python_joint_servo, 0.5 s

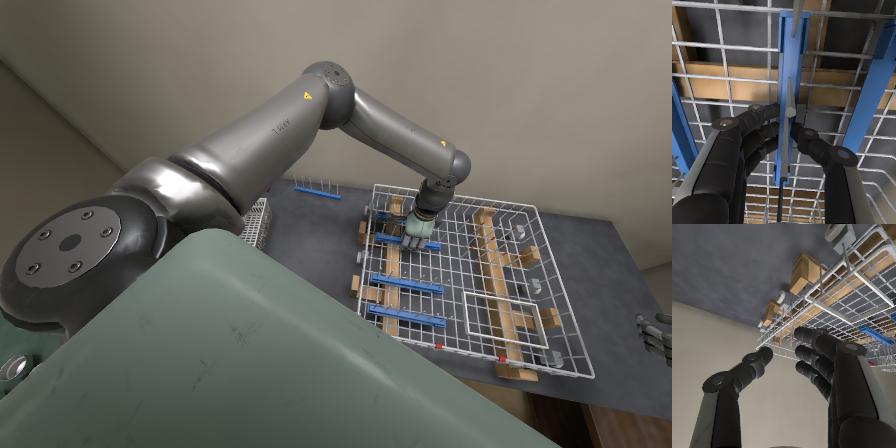R joints 110 98 -112 107 -54 18 -43, 494 -451 266, 46 45 -77, -81 57 -16, 25, tips 0 -22 145, 23 20 147, 0 21 146, -23 20 147. L joints 91 8 -117 82 -63 7 6, 522 17 91, -4 -2 -100, 93 36 -4, 7, tips 0 14 144, 23 -11 146, 0 -11 146, -23 -11 146. Torso joints 849. Base. Camera 113 34 732, 45 29 -85, 54 -84 0
right.servo_j([1.915, 1.703, -1.947, 1.873, -0.950, 0.322, -0.757])
right.gripper.move(0.025)
right.move_thumb(0.000, -0.022, 0.145)
right.move_index(0.023, 0.020, 0.147)
right.move_middle(0.000, 0.021, 0.146)
right.move_ring(-0.023, 0.020, 0.147)
left.servo_j([1.587, 0.134, -2.044, 1.436, -1.096, 0.114, 0.113])
left.gripper.move(0.007)
left.move_thumb(0.000, 0.014, 0.144)
left.move_index(0.023, -0.011, 0.146)
left.move_middle(0.000, -0.011, 0.146)
left.move_ring(-0.023, -0.011, 0.146)
torso.move(0.849)
base.move(0.000, 0.000, 0.000)

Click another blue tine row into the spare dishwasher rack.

right.servo_j([1.914, 1.695, -1.950, 1.864, -0.947, 0.325, -0.756])
right.move_index(0.023, 0.021, 0.146)
right.move_middle(0.000, 0.020, 0.146)
right.move_ring(-0.023, 0.021, 0.147)
left.servo_j([1.567, 0.124, -2.055, 1.409, -1.083, 0.110, 0.100])
left.gripper.move(0.000)
left.move_thumb(0.000, -0.022, 0.120)
left.move_index(0.023, 0.009, 0.136)
left.move_middle(0.000, 0.010, 0.137)
left.move_ring(-0.023, 0.010, 0.137)
